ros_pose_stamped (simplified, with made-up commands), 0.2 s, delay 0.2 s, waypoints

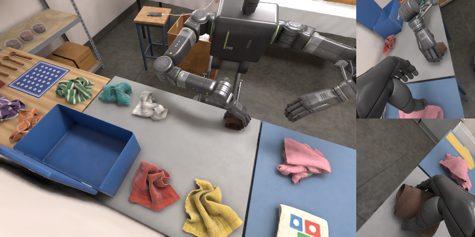R 443 55 800, 0 0 -100, -5 100 0, 80, tips 15 2 126, 20 93 128, 4 99 125, -12 96 122, -28 97 106. L 478 258 966, 0 0 -100, -26 97 0, 55, tips 14 -12 125, 21 -82 125, 4 -82 126, -13 -82 122, -28 -85 109. Base. Camera 964 -108 1514, -53 -14 -84, -25 97 0
right_pose: {position: {x: 0.4426, y: 0.0548, z: 0.7996}, orientation: {x: 0.025, y: -1.000, z: 0.002, w: 0.002}}
right_gripper: {position: 0.0797}
right_thumb: {thumb_x: 0.0155, thumb_y: 0.0016, thumb_z: 0.1261}
right_index: {index_x: 0.0203, index_y: 0.0935, index_z: 0.1276}
right_middle: {middle_x: 0.0042, middle_y: 0.0992, middle_z: 0.1252}
right_ring: {ring_x: -0.0124, ring_y: 0.0965, ring_z: 0.1216}
right_little: {little_x: -0.0282, little_y: 0.0974, little_z: 0.1060}
left_pose: {position: {x: 0.4784, y: 0.2584, z: 0.9659}, orientation: {x: -0.131, y: 0.991, z: 0.000, w: 0.000}}
left_gripper: {position: 0.0552}
left_thumb: {thumb_x: 0.0144, thumb_y: -0.0116, thumb_z: 0.1246}
left_index: {index_x: 0.0212, index_y: -0.0819, index_z: 0.1254}
left_middle: {middle_x: 0.0040, middle_y: -0.0818, middle_z: 0.1255}
left_ring: {ring_x: -0.0125, ring_y: -0.0821, ring_z: 0.1217}
left_little: {little_x: -0.0276, little_y: -0.0846, little_z: 0.1095}
base: {forward: 0.0000, left: 0.0000, turn_left: 0.000}

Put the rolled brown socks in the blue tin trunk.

right_pose: {position: {x: 0.4427, y: 0.0548, z: 0.8000}, orientation: {x: 0.025, y: -1.000, z: 0.002, w: 0.002}}
right_gripper: {position: 0.0700}
right_thumb: {thumb_x: 0.0155, thumb_y: 0.0099, thumb_z: 0.1271}
right_index: {index_x: 0.0213, index_y: 0.0935, index_z: 0.1276}
right_middle: {middle_x: 0.0042, middle_y: 0.0972, middle_z: 0.1252}
right_ring: {ring_x: -0.0124, ring_y: 0.0963, ring_z: 0.1216}
right_little: {little_x: -0.0281, little_y: 0.0964, little_z: 0.1060}
left_pose: {position: {x: 0.4784, y: 0.2585, z: 0.9660}, orientation: {x: -0.128, y: 0.992, z: 0.001, w: 0.001}}
left_gripper: {position: 0.0544}
left_thumb: {thumb_x: 0.0145, thumb_y: -0.0114, thumb_z: 0.1246}
left_index: {index_x: 0.0212, index_y: -0.0822, index_z: 0.1254}
left_middle: {middle_x: 0.0041, middle_y: -0.0819, middle_z: 0.1255}
left_ring: {ring_x: -0.0125, ring_y: -0.0828, ring_z: 0.1217}
left_little: {little_x: -0.0276, little_y: -0.0846, little_z: 0.1094}
base: {forward: 0.0003, left: -0.0006, turn_left: 0.000}
